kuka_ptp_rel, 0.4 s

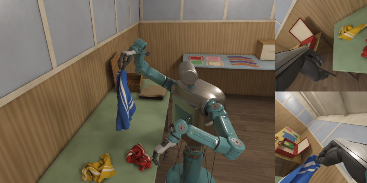R joints 133 22 -57 71 71 -79 28, 570 -82 642, 52 24 -82, 75 34 57, 0, tips 11 43 124, 20 41 122, 5 54 127. L joints 83 64 -54 110 65 -83 40, 544 330 233, 1 0 -100, -100 0 -1, 29, tips 15 -25 124, 21 -69 125, 4 -69 125. Torso joints 254. Base. Camera 995 1028 1040, -38 -82 -43, -90 44 -3

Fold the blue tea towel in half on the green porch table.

L: GRIP(29.6)
